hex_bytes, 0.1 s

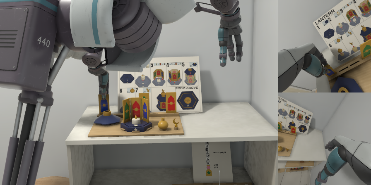R 315 185 1347, 0 100 0, 49 0 87, 119, tips 21 -14 152, 30 130 154, 6 130 154. L -181 391 1759, 1 100 9, -2 9 -100, 1, tips 22 -45 154, 30 -67 155, 6 -67 155. Base. Camera 513, -1 21 98, 100 4 0

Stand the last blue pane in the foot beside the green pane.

800800800800800800000800800800800800800800800800800800800800800800FEB8007BB7E37F38247F180D8107F8800800800
